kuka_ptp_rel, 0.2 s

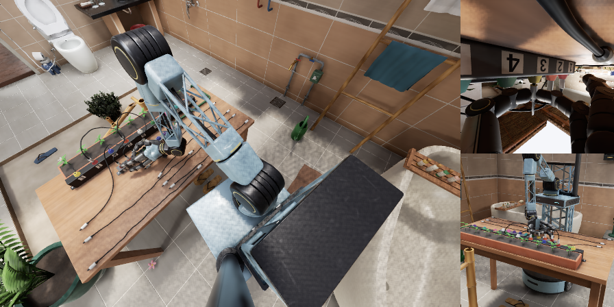R joints -10 54 5 127 -39 -75 -94, 672 331 70, 59 77 -23, -80 61 0, 6, tips 0 -22 159, 30 95 176, 0 7 163, -30 95 176. Torso joints 495. Base. Camera -8 163 829, 39 -30 -87, -61 -79 0

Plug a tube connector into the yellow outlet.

PTP_REL {A1 0.05, A2 -1.05, A3 0.00, A4 0.04, A5 -0.17, A6 0.75, A7 0.71}
GRIP(8.8)
SET_thumb({thumb_x 0.0, thumb_y -3.4, thumb_z -0.4})
SET_middle({middle_x 0.0, middle_y 3.0, middle_z -0.7})
